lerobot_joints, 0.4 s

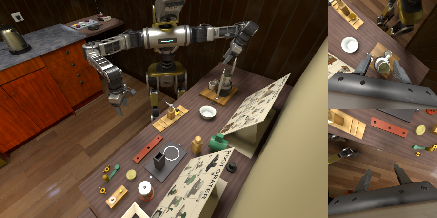R joints 101 44 -96 78 -83 93 -41, 523 -272 247, 0 0 -100, 97 -26 0, 63. L joints 105 98 -81 122 -53 110 -74, 237 345 313, -20 -35 -92, -93 35 6, 61. Torso joints 445. Base. Camera 1130 -94 846, -69 4 -72, 9 100 -4
{"right_j1.pos": 100.8, "right_j2.pos": 44.2, "right_j3.pos": -96.4, "right_j4.pos": 78.3, "right_j5.pos": -82.6, "right_j6.pos": 92.7, "right_j7.pos": -41.2, "right_grip.pos": 57, "left_j1.pos": 104.7, "left_j2.pos": 97.7, "left_j3.pos": -80.7, "left_j4.pos": 122.3, "left_j5.pos": -53.2, "left_j6.pos": 110.2, "left_j7.pos": -74.3, "left_grip.pos": 56, "t1.pos": 445.2, "forward.pos": 0.0, "left.pos": 0.0, "turn_left.pos": 0.0}

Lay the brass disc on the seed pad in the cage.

{"right_j1.pos": 100.7, "right_j2.pos": 44.2, "right_j3.pos": -96.4, "right_j4.pos": 78.2, "right_j5.pos": -82.6, "right_j6.pos": 92.7, "right_j7.pos": -41.3, "right_grip.pos": 57, "left_j1.pos": 102.9, "left_j2.pos": 77.1, "left_j3.pos": -78.2, "left_j4.pos": 129.7, "left_j5.pos": -58.1, "left_j6.pos": 98.6, "left_j7.pos": -31.8, "left_grip.pos": 56, "t1.pos": 445.2, "forward.pos": 0.0, "left.pos": 0.0, "turn_left.pos": 0.0}
